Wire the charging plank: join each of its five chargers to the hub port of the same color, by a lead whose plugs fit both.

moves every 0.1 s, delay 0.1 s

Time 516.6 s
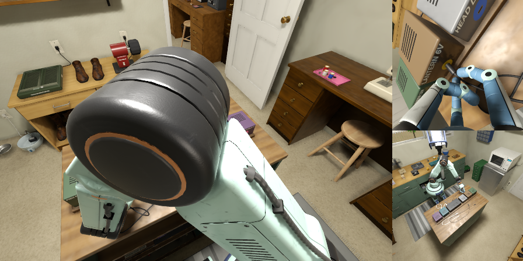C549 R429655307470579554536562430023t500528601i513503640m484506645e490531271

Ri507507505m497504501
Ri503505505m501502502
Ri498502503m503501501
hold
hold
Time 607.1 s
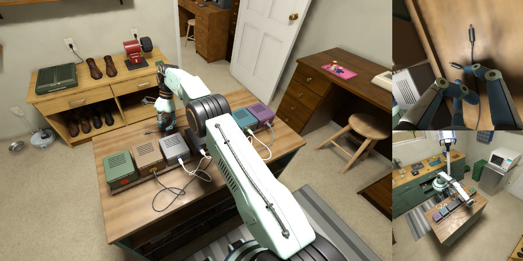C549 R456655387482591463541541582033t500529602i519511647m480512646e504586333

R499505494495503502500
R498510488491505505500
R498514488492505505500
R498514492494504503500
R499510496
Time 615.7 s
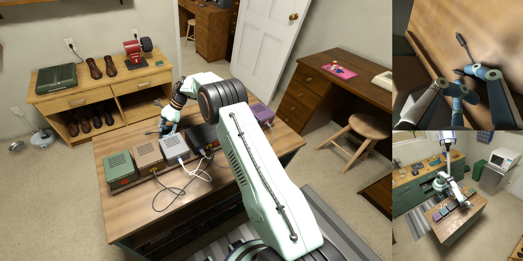C549 R453661384450579465565561545033t500529602i520511646m480511647e512574332

R498500499500488500500
R498500499500489500500
R498500499500489500500
R498500499500488500500
R498500499500488500500
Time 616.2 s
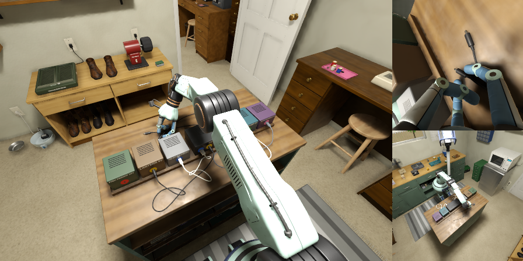C549 R453661383459580455554560559034t500529602i520511646m480511647e509584334

R499501499500491500500
R499503499
R500503500
R500503500500500500500
R500504500
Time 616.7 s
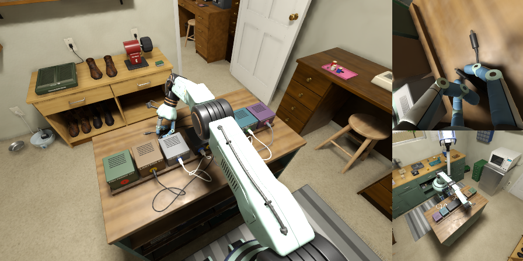C549 R452662383464580452548560564034t500529602i520511646m480511647e507592335

R500504500
R500504500
R500503500
R500503500
R500504500i500501501
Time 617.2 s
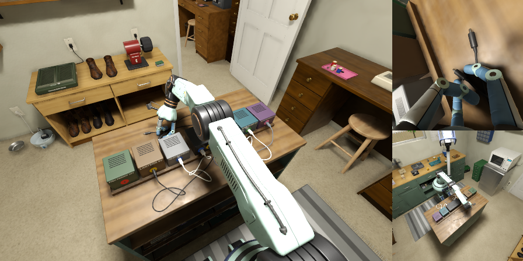C549 R452664382464580452548560564033t500529602i520511646m480511646e507593335

R500500500m500502500
Ri500504502m500504501
Ri500505502
Ri500505502
Rm499501501
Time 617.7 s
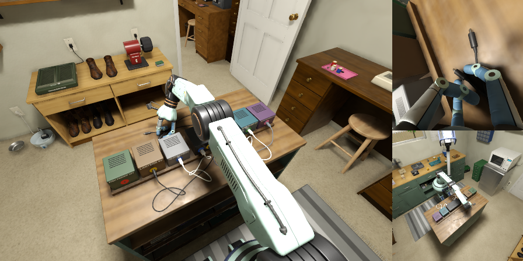C549 R452663383464580452547560564033t500529602i519511647m480512647e507593335

Ri501505501m499500501
R500502500i502505500
R500504500i502505499m499499500
R500506500i503505499m499499500
hold
hold
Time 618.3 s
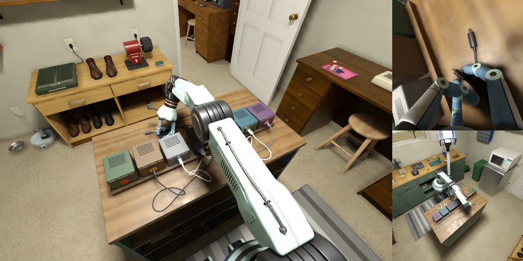C549 R452664383464580452547560564032t500529602i520510645m481509646e507594335

Ri500502503m499505501
Ri498502503m499508501
Ri490497501m512500501
Ri489499501m512501501
Ri488500500
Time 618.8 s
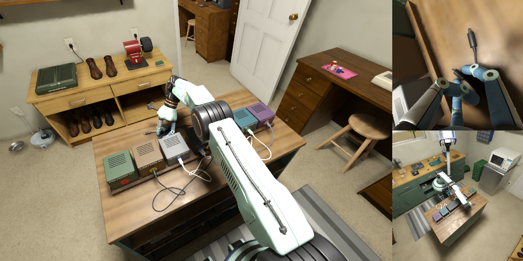C549 R452664383464580452548560564026t500529602i515508646m484508646e507594335

Ri488499500
Ri488500499
Ri487499498
hold
hold
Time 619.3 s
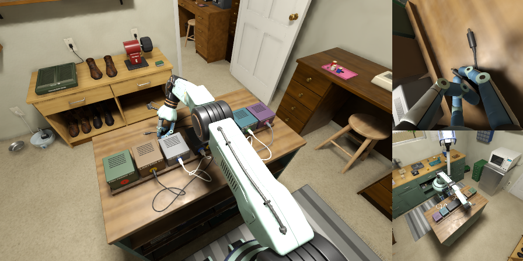C549 R452664383464580452547560564020t500529602i509505649m487506648e507594335

hold
hold
Ri494497495m512495494
Ri492496494m516492490
hold
Rt500500499m514497493
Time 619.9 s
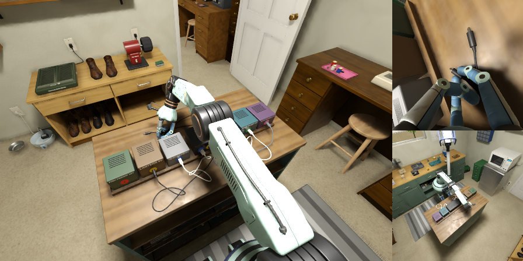C549 R452665383464580452548560564018t500529602i510502648m488502646e507594335

Ri491499496m511500495
Ri491499495
Ri491498495m511500495
hold
hold
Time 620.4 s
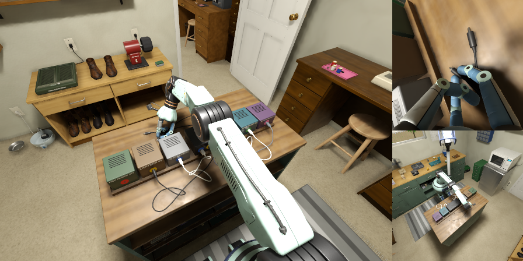C549 R452665383464580452548560564018t500529601i512502647m489501645e507594335

Rt500500501i485497491m517496489
Ri484496491
hold
Rm515499492
Rt500500499m515500493
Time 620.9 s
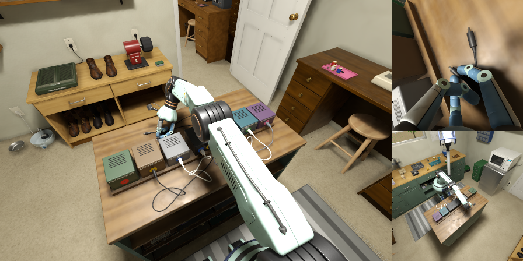C549 R452665383464580452548560564017t500529602i512501646m490498643e507594335

hold
hold
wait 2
R500501500
R500502500
R500502500
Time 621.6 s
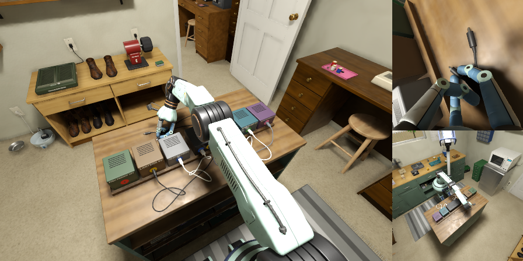C549 R452665383464580452548560564017t500529601i512501646m490498643e507594335

hold
hold
Ri484497491m518497489
Rt500499499i483496490m519497488
hold
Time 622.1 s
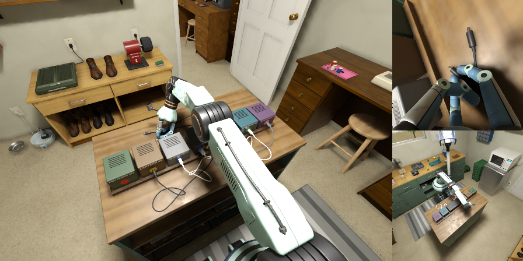C549 R452665383464580452548560564017t500529601i512500646m490497642e507595335

Rm518498489
Rt500500501i483497491
Rm518499490
Rt500501502
hold
hold
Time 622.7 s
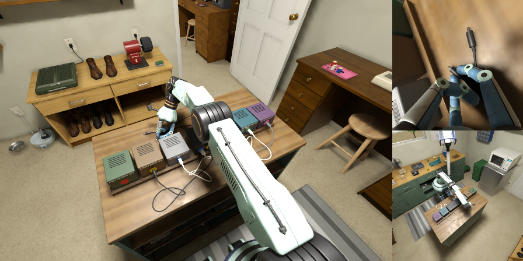C549 R452666383464580452548560564017t500528602i512500646m491497642e507595335

R498478500501504501500
R496457499501509502500
R496452496501514503500
R495458493501517503500
R495464491500518503500
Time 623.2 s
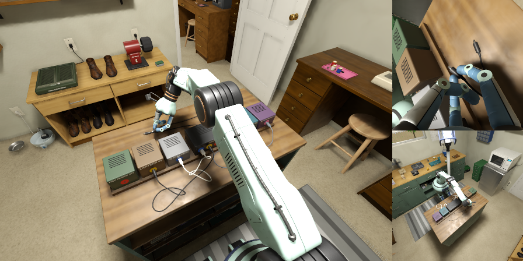C549 R450649382454579459555561557018t500529602i512500646m491497642e509576332

R495467490500518503500
R495470490501518503500
R495472489501518502500
R494474486501518502500
R493477483501518502500
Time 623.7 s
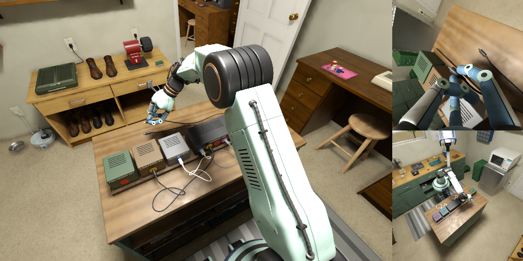C549 R447632376439576479568564536018t500529602i512500646m491497642e514549319

R493481480500518501500
R493484476500518501500
R493488473500518501500
R493492471499519500500
R493495470499518500500
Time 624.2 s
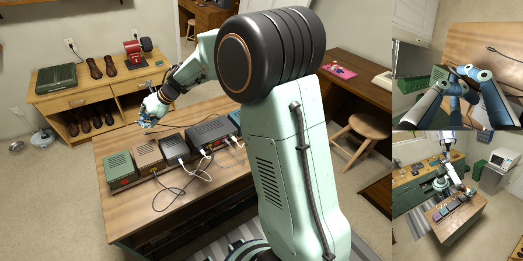C549 R443623364433574503574566510018t500529602i512500646m491497642e518530301

R493496469499518500500
R492496467499518500500
R492496467500518499500
R492496465500518499500
R492497463501518499500
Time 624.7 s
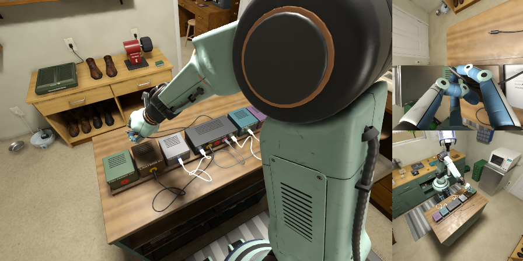C549 R439621347438574525573566483018t500529602i512500646m491497642e521520283

R493499461501518499500
R495502460500518498500
R498506457500518497500
R501510456501518495500
R502512454502517494500
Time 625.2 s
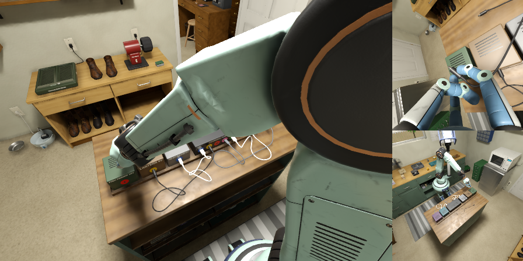C549 R437622325452576545565565459018t500529602i512500646m491497642e523515270

R503514452503516493500
R504516450504515491500
R503518453504513490500
R500525465505513489500
R496532481506513488500
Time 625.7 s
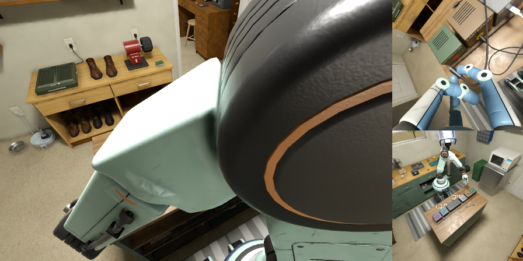C549 R440631299479577560560559446018t500529602i512500646m491497642e512517264

R492535501505513490500
R491535516503514493500
R490538525502511495500
R489539525501508496500
R493526516500504497500
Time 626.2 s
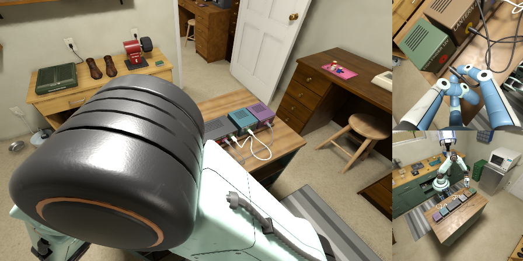C549 R436651304506574567555554436018t500529602i512500646m491497642e485533263

R497508505
hold
hold
R500500500
R500500501
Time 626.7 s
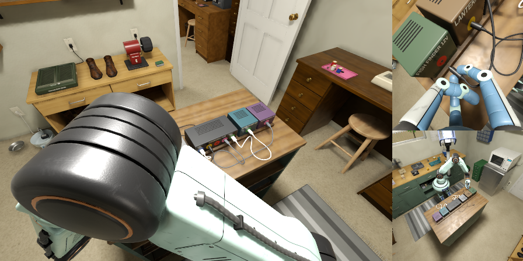C549 R435655307509574567554553435018t500529602i512500646m491497642e479538265

R499500502499500500500
R498500504497500499500
R497500505496500499500
R497500506497500499500
R497501505497499499500
